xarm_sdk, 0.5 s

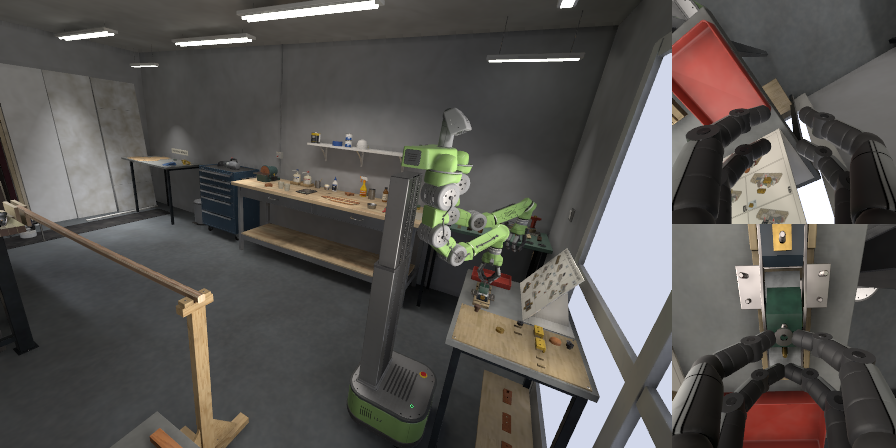R 338 166 77, 0 0 -100, -100 0 0, 13, tips 19 -14 146, 18 15 146, -18 6 146, -18 -6 146. L 441 476 176, 0 0 -100, 54 84 -1, 26, tips 18 21 146, 18 -21 147, -18 -21 147, -18 21 147. Base. Camera 278 -1432 766, -44 84 -32, 87 49 8
right.set_servo_cartesian([337.6, 166.4, 76.8, 179.8, -0.2, -90.1])
right.set_gripper_position(87)
right.move_thumb(18.8, -14.1, 146.0)
right.move_index(18.4, 14.8, 145.8)
right.move_middle(-18.4, 6.2, 145.7)
right.move_ring(-18.4, -5.5, 145.8)
left.set_servo_cartesian([441.2, 475.8, 175.5, -179.7, 0.0, 147.0])
left.set_gripper_position(173)
left.move_thumb(18.4, 21.0, 146.3)
left.move_index(18.4, -20.6, 146.7)
left.move_middle(-18.4, -20.6, 146.7)
left.move_ring(-18.4, 20.6, 146.7)
base.move(0.0, 0.0, 0.0)

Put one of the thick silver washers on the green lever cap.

right.set_servo_cartesian([337.5, 166.3, 59.4, 179.8, -0.1, -90.2])
right.set_gripper_position(0)
right.move_thumb(18.8, -9.8, 144.5)
right.move_index(18.4, 8.0, 143.4)
right.move_middle(-18.4, -0.5, 142.8)
right.move_ring(-18.4, 1.4, 142.8)
left.set_servo_cartesian([441.1, 475.9, 175.5, -179.8, -0.1, 147.0])
left.set_gripper_position(172)
left.move_thumb(18.4, 21.1, 146.3)
left.move_index(18.4, -21.0, 146.8)
left.move_middle(-18.4, -21.0, 146.8)
left.move_ring(-18.4, 20.9, 146.8)
base.move(-0.1, 0.0, 0.0)
